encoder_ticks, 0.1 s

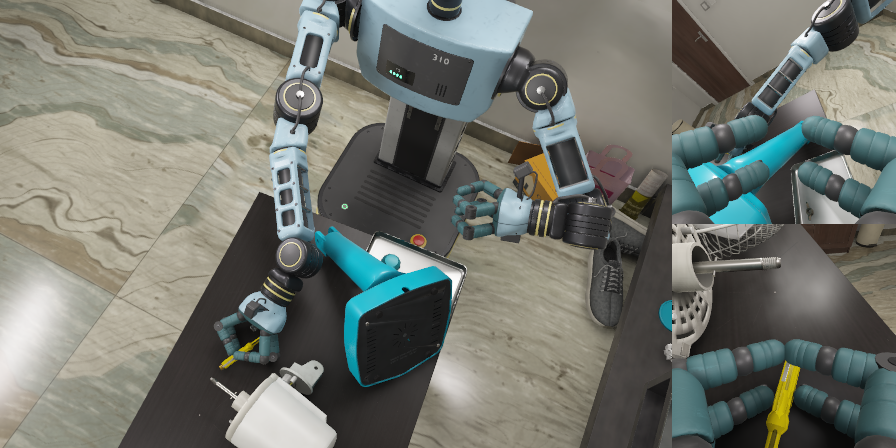R joints 84 -8 -99 27 -146 44 -15, 795 -51 18, 88 -13 -45, -14 -99 0, 0, tips 19 -6 109, 19 7 109, -19 14 109, -19 -15 109. L joints 37 43 4 110 -64 87 -154, 438 179 235, 15 -95 -26, -86 0 -51, 20, tips 19 18 109, 19 -18 109, -19 -18 109, -19 18 109. Torso joints 449. Camera 1023 210 1157, -44 -17 -88, -46 89 5
3004,1961,917,2356,388,2554,1876,0,19,-6,109,19,7,109,-19,14,109,-19,-15,109,2473,2538,2099,3305,1323,3037,298,20,19,18,109,19,-18,109,-19,-18,109,-19,18,109,449

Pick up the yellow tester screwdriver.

3003,1959,917,2354,388,2552,1876,0,19,-5,108,19,4,107,-19,9,107,-19,-10,107,2474,2538,2099,3304,1323,3037,298,20,19,19,109,19,-18,109,-19,-18,109,-19,18,109,449
